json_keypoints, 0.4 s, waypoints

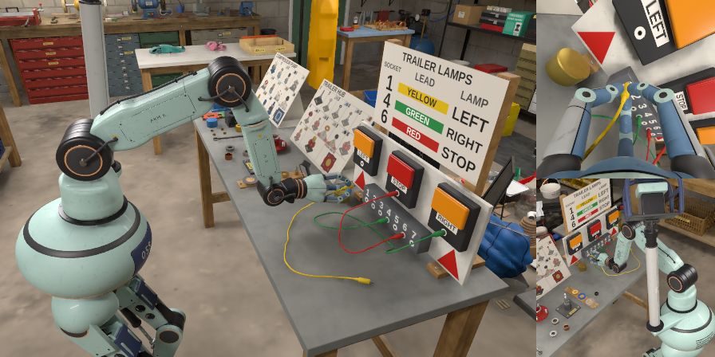R 655 209 913, 93 34 -15, 37 -79 49, 7, tips 0 -11 146, 10 6 146, -10 6 146. Base. Camera 430 -835 1545, -2 87 -50, 100 2 1
{"arm": {"points": [544.0, 167.7, 931.3, 650.3, 219.2, 906.1, 660.4, 197.8, 919.4], "thumb": [0.0, -11.2, 146.0], "index": [9.7, 5.9, 145.9], "middle": [-10.2, 6.4, 146.4]}, "base": [0.0, 0.0, 0.000]}

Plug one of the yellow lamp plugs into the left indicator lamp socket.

{"arm": {"points": [546.5, 219.7, 966.2, 654.2, 272.2, 950.8, 663.6, 249.6, 964.6], "thumb": [0.0, 3.9, 136.9], "index": [-10.3, -5.2, 131.9], "middle": [11.0, -6.7, 131.4]}}
